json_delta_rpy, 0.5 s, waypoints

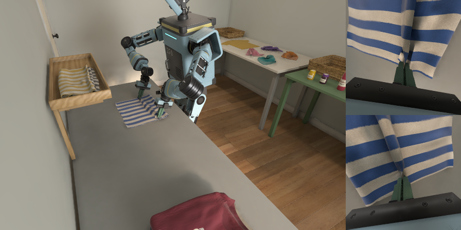R 324 -112 825, 37 2 -93, 93 1 37, 2. L 290 201 826, 37 -1 -93, -93 0 -37, 2. Base. Camera 715 1285 1611, -36 -75 -56, -90 44 0

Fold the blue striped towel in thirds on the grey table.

{"right": {"position": {"x": 3.8, "y": -1.7, "z": 0.5}, "rotation": {"roll": -0.8, "pitch": 7.3, "yaw": -0.1}, "grip": 0.18}, "left": {"position": {"x": 9.2, "y": 0.1, "z": -3.9}, "rotation": {"roll": 0.0, "pitch": 8.4, "yaw": 0.0}, "grip": 0.16}}
